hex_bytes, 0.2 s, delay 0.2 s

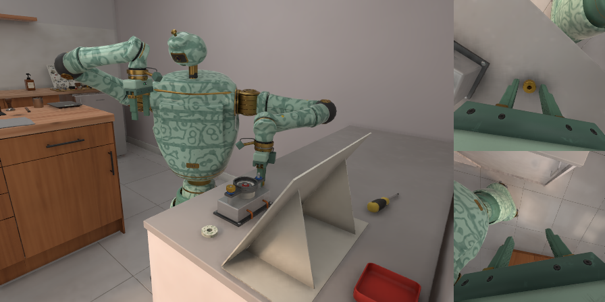R -296 198 957, 0 100 1, -25 1 -97, 65. L 136 427 924, 0 100 -1, 31 1 95, 42. Base. Camera 447, 1 32 95, 100 -2 0

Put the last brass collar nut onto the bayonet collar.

8008008008008008006937FD7FA806800800800FBE800800800
